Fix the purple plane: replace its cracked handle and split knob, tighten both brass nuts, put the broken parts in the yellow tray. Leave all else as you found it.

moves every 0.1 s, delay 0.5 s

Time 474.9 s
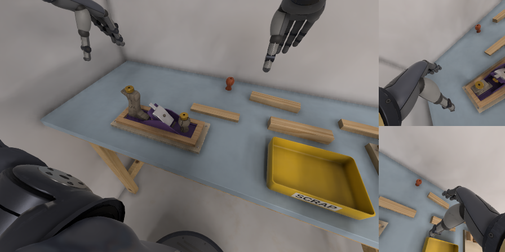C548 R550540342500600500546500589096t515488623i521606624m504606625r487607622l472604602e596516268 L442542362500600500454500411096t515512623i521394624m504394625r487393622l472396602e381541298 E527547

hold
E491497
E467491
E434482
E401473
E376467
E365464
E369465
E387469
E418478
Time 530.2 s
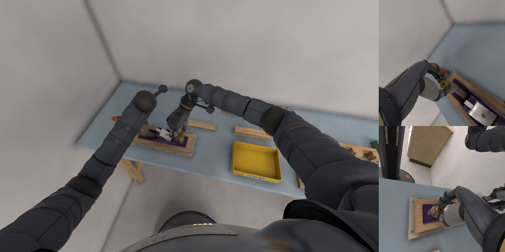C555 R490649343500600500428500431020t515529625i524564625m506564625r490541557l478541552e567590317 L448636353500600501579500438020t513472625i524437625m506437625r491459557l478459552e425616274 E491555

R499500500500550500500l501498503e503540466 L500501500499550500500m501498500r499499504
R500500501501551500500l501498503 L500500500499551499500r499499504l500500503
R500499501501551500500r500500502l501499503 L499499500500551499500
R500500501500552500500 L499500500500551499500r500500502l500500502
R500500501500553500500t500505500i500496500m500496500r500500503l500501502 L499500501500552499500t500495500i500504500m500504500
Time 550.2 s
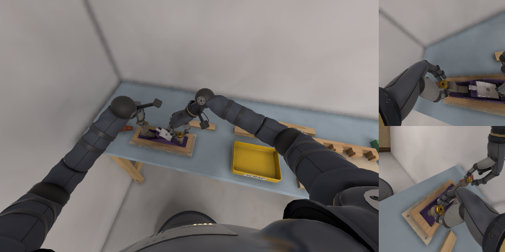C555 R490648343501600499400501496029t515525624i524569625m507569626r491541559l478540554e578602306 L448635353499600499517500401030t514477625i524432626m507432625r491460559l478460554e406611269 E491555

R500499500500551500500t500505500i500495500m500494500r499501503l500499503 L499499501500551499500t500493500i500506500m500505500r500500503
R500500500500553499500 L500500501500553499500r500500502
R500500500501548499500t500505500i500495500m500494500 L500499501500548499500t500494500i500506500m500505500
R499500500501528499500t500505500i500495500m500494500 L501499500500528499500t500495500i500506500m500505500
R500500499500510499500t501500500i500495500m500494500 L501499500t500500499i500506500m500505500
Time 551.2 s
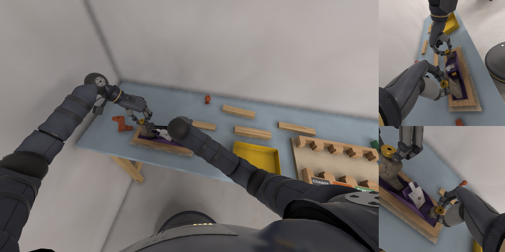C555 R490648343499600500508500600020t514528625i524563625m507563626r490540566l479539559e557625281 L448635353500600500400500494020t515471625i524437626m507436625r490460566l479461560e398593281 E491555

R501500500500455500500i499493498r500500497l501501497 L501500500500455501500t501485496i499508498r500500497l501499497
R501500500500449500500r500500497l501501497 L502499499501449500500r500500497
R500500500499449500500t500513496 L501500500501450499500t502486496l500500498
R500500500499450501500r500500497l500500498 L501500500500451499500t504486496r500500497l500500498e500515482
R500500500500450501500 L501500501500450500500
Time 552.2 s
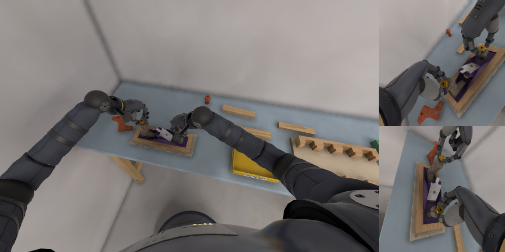C555 R490648343501600500420501560017t515530624i524562626m505562626r490540560l479540554e578616291 L447635353500600500452500412017t514470624i524438626m506437625r490460560l479460554e391600267 E491555

R500500500499447501500t499511497m500494497 L500500501499446501500t504487497i498506498m500504499r500499499l500499499
R501499500500463500500t500505499i499498499m499497499r500500501 L500499500499462501500t502495499i499503499m500502499e534502519
R500499500500484500500t501500500i500501500m499500500l500499501 L501499500499484501500t500501500i500499500m500499500r500500501l500500501
R500500500500513500500t501498500i500502500m500502500 L500500500499513501500t500502500i501498500m500498500r500501501l500501501
R500500500500539500500t501497500i500503500m500503500 L500500500499539500500t501502500i500497500m500497500
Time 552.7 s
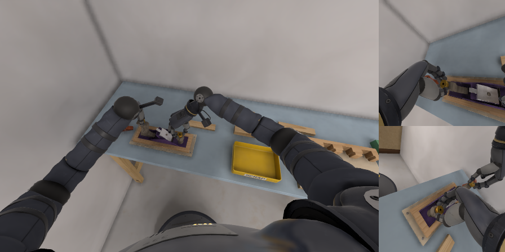C555 R490648343501600500406501465017t515530624i524562626m506562626r490541557l479540552e576603306 L448635353501600501547500412017t514470624i524438626m506438625r490459557l478459552e407611270 E491555

R501500499501552499500t500497500i500504500m500504500 L500500499499552500500t501503500i500495500m500496500e453491479
R500499499501555500500t500495500i500507500m500507500r500499502l501500502 L500500499500555500500t501505499i500493500m500494500r500500502l500500502
R500499500500554501500t500497500i500505500m500506499r500498503l501499504 L500501499500554500500i500494500r500502503
R499500500500553501500m501504500r500499506l500500503e515520474 L499501499500553500500t501502500r500501506l501503504
R499500500500552501500m501501500l500500502 L499500500500553500500r500500504l501502504
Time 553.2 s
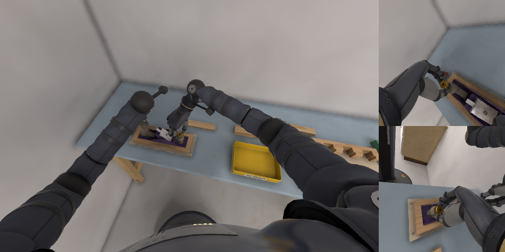C555 R490648343500600500418500442021t515528625i524564626m506564626r490542558l478540552e566598312 L448635353500600500569500427021t514473625i524437626m506436625r490459557l478459552e419612275 E491555

R499500500501551500500l500500502 L499499500500552499500t500499500r500500503l501500502
R500500500501550500500r500500502 L500499500500551499500t500499500r500500502l501500502e486475511
R499500500500550500500r500500502l500500502 L499500500500550499500r500500502l500500502
R500500500500551500500t500506500i500494500m500494500l501500503 L499500501499551500500t500495500i499506500m501504500r499499503l500501503
R500500500500554499500 L500500501499553500500l500500502
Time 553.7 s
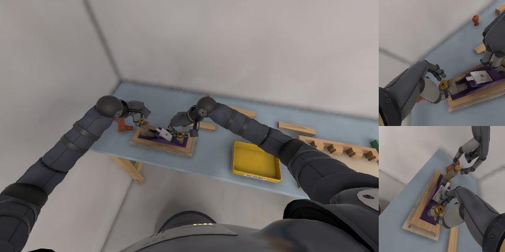C555 R490648343500600499407501537032t515524625i524571626m506571626r490540562l478539556e582608299 L448635353499600500477500403033t515478624i524429626m506430625r491461562l478461555e396605267 E491555

R500500500500547499500i500494500m500494500 L501499501500546499500t500495500i500506500m500504500
R499500499500526499500t500505500i500494500m500494500 L501499500500526499500t500496500i500506500m500505500
Rt501500500i500494500m500494500 Lt500501500i500506500
Ri500493500m500494500 L500500499500501500500i500506500m500504500
Rt501506499i499497499m500497499 L500500500i500501499m500505500
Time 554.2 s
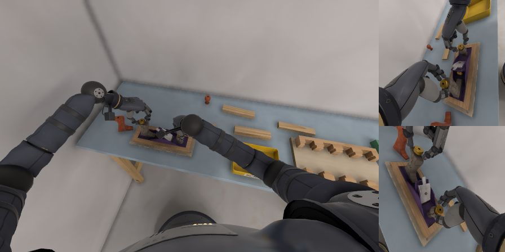C555 R490648343499600500475500597027t515526625i524568626m507568626r490540566l479539559e570621287 L448635353499600500407499462028t515475624i524432626m506432625r490460566l479461559e392594273 E491555

Rt501512497i498496498m499496497r500500498l500500498 Lt500495499i500503499m500501500r500500499
R500501499499491499500t501517495i498494497m499495496r500500497l500500497 L499500500500491500500t501490498i499505498m500502499r500500498l500500498
R500501499499471500500m499494497 L499500499500470501500t501489497i499507498m500502498r500500497l501500497
R500500500500454500500t501514496i499492498r500500497l501500497 L500500499500454501500t501491498m500503498r500500497
R501500500500448500500r500500497e547480519 L501500499500449500500t502491498i498508498m500505498r500500497l501499497e491523468
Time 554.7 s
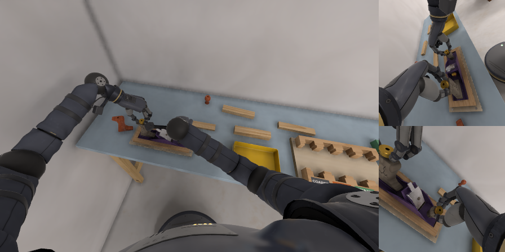C555 R490648343499600500508500600020t515527625i525562627m507562627r490540566l479539560e557624283 L448635353500600500400500495021t515474625i524439626m506437625r490460566l479461560e397591281 E491555

R500500500500447500500l501501498 L500500500501448499500t503489498m499506498r500500497e504531472
R500500500500448501500r500500497l500500498 L500500500501447500500t504488497i498508497r500500497l500500498
R501500500499448501500 L500500500500447500500r500500497l500500498
R501500500499448501500t500513496r500501497l500500498 L500500500500447500500l500500498
R500500500499448500500 L500500500500447500500r500499497l500499498
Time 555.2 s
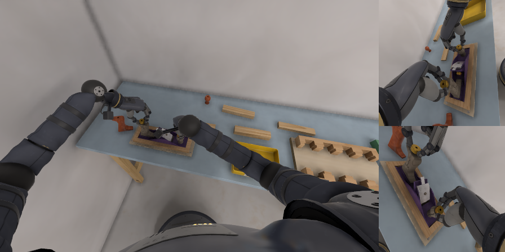C555 R490648343501600500462500592017t515530624i524563626m506562625r490540562l479539556e567622286 L447635353499600499414499449018t514471624i525439626m507437625r490460563l479461557e392594275 E491555

R501500500500447500500e483482524 L500500500500447501500
R500500500499445501500i498492497r499501498l500501499 L500500500500446501500
R500500500499445501500 L500500500500445501500r500499498l500499498
R500500500500449500500t499510498i499494498m501495498r500501499 L501500500500448501500t502491498i499506498m500504498r500499499l500499499
R500499500500466500500t500504500i500498500m500498500r500500501l500499500 L501499499500466501500t501497500i500502500m500501500r500499500l501500500e529499518
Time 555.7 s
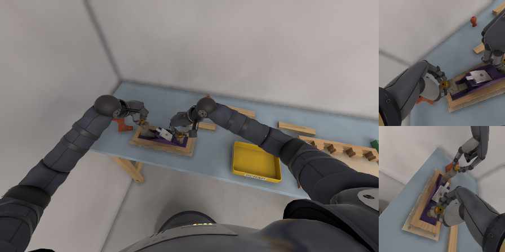C555 R490648343501600500402501521017t515530624i524562626m506562625r491540558l479540553e582607299 L448635353501600500493500400017t514471624i524439625m506438625r490460559l479460554e398607266 E491555

R500499500500489500500t500499500i500501500m500501500r501499501l500499501 L501499499500489501500t500501500i500499500m500499500r500501501l500501501
R501500499500519500500t500498500i500502500m499502500 L501500500499519501500t501502500i500498500m500498500r500501501
R501500499500543500500t500497500i500503500m500504500 L501500500499542500500t501503500i500496500m500497500
R501500499500552500500t500496500i500504500m500504500 L500499499500552500500t500504500i500495500m500496500
R500500500500553500500t500496500i500507500m500507500r499499502l500500502 L500499499500553500500t500504500i500493500m500494500r500500502l501501502e453486481
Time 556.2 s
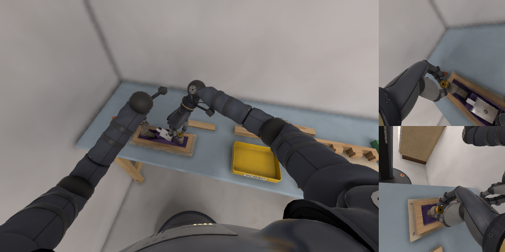C555 R490648343500600500426500433018t515529624i524562626m506562625r490542557l479541552e567598312 L447635353501600501577500436018t514471624i524439625m506438625r490458557l478459551e420614274 E491555

R498500500500552500500i500505499m501505499r499501505l500500503e521521473 L500500499500553500500t500502500r500500506l501502503
R498499500500552501500m501503500r499500505e509527469 L499500500500553499500l501501505
R499499500501553500500m501500500r500499504 L499499500500553499500m501498500r500500504
R500500500501553500500r500499503l501500502 L500499500500552499500r500500502l500499503
R500500500501552500500r500500502 L500499500500552499500r500500502l500500502
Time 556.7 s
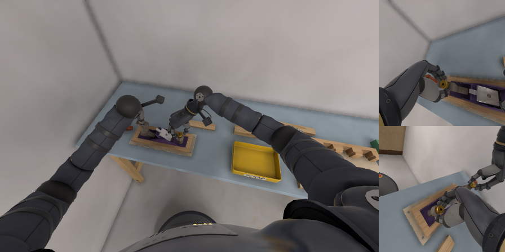C555 R490648343501600500402501482026t515526625i524567626m506567626r491540558l478540553e576602307 L447635353499600500532500405026t514476624i524434626m506434625r490459558l478460552e410612270 E491555

R500500500500551500500r500500502 L499499501500551499500r500500502l500500502
R499500500500552500500t500506500i499496501m500494500r500501502l500499503 L500499501500551499500t501495500i499506500m500505500
R499500500500553499500 L501500501500553499500
R500500499500542499500i500495500m500494500 L500499501500543498500t500495500i500506500
R500500499500521499500t501500500i500493500m500494500 L500499501500522499500t500496500i500506500m500505500
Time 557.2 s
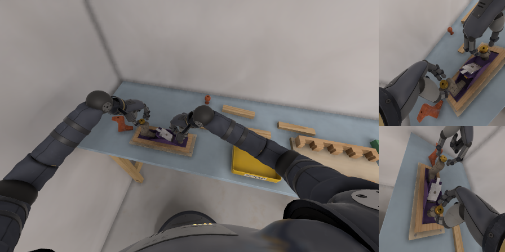C555 R490648343500600500430500571032t515524625i524571625m507571626r490539564l479540557e579614293 L448635353499600499440499420032t514477624i524430625m506429625r490460564l479461558e392601267 E491555

R500501500500506499500t501500500i500493500m500494500 L501499500t500501500i500506500m500505500
Ri500494500m500494500 Li500501500m500505500
R500500499t500502499i500498499m500498499 Lm500505500
R499500499499488499500t500508498i499497498m499497498r500500499l500501499 L499500500500487500500t501494499i500504499m500501500
R499501499499466499500t501513497i499494498m499495497r500500497l501500497 L499500500500466500500t501489498i499507498m500503498r500500498l501500498
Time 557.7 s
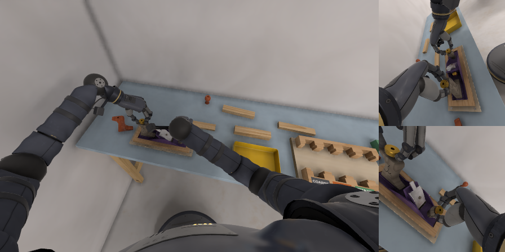C555 R490648343499600500506500600023t514528625i524566626m507564626r490540566l479539560e559625282 L448635353501600500400501493022t515472624i524436626m507434625r490460566l478461560e398593280 E491555

R500500499500452500500t501515496i499493498m499493497e547487515 L499500499500452500500t501488498i499508498r500500497
R501499499500449501500r500500497l501501497 L500500499500449500500t501489497m499505497l501500497
R500500499500450501500i499492498r500500497l501501497 L500500499500450500500t503488497i498509497m499507497r500500497l501500497e494514477
R500500499500450501500t500512497r500500497 L500500500501451500500r500500497
R500500499499450500500r500500497l500500498 L500500500501450500500t504488497r500500497l500500498
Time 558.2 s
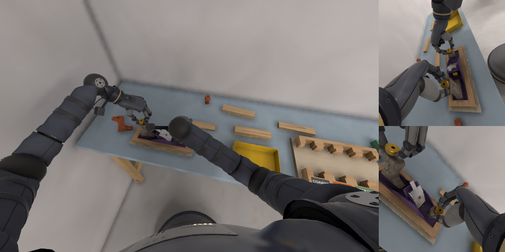C555 R490648343500600499495501600019t515528624i524562625m506561626r490541566l478539559e558624282 L448635353500600500402500480019t515473624i524438626m507438626r490460566l478461560e397593280 E491555

R500500499499450500500 L500500499500449500500m500506498r500500497l500500498
R501500499499449501500r500500497l500500498 L500500499500448500500
R501500500499447501500e484482525 L501500500500447500500r500499497l500499498
R501500500499445500500 L501499500500446501500
R501500499500445500500t499512496i498492497m501493497r500501498l500501499 L501500500499445501500
